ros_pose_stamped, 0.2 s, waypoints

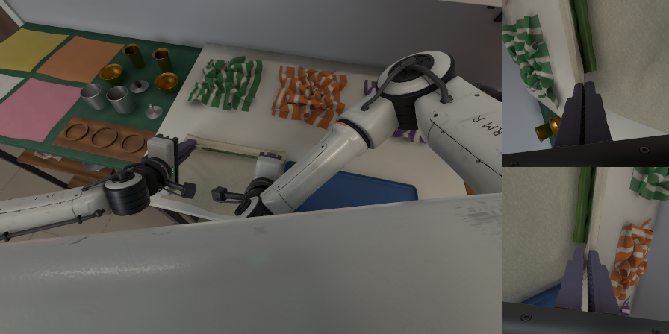R 417 -89 825, 77 -25 -59, 55 -20 81, 7. L 487 126 825, 77 -26 -59, -55 20 -81, 2. Base. Head -6 62. Camera 134 -6 1327, 47 -5 -88, -10 -99 0
right_pose: {position: {x: 0.4168, y: -0.0893, z: 0.8252}, orientation: {x: 0.728, y: 0.515, z: 0.270, w: 0.363}}
right_gripper: {position: 0.0070}
left_pose: {position: {x: 0.4871, y: 0.1265, z: 0.8247}, orientation: {x: -0.513, y: 0.728, z: -0.367, w: 0.270}}
left_gripper: {position: 0.0020}
base: {forward: 0.0000, left: 0.0000, turn_left: 0.000}
head: {pan: -0.104, tilt: 1.083}

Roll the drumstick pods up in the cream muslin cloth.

right_pose: {position: {x: 0.4169, y: -0.0894, z: 0.8242}, orientation: {x: 0.728, y: 0.516, z: 0.270, w: 0.363}}
right_gripper: {position: 0.0160}
left_pose: {position: {x: 0.4861, y: 0.1260, z: 0.8247}, orientation: {x: -0.515, y: 0.727, z: -0.365, w: 0.269}}
left_gripper: {position: 0.0160}
base: {forward: -0.0001, left: 0.0000, turn_left: 0.000}
head: {pan: -0.103, tilt: 1.081}
